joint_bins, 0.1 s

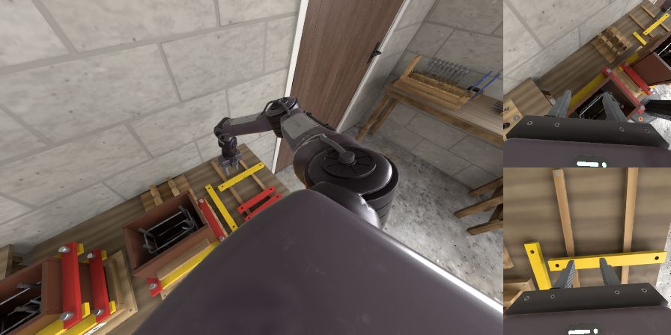R joints 67 45 -102 55 -57 2 118, 524 -398 78, 1 0 -100, -26 -97 0, 46. L joints 109 54 -112 62 -69 35 45, 627 369 414, 25 -43 -87, -87 -50 0, 60. Torso joints 839. Base. Camera 105 -55 809, 38 -46 -80, -77 -64 0

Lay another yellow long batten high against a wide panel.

128 128 128 128 128 128 128 108 128 128 128 128 128 128 128 140 128 136 148 128
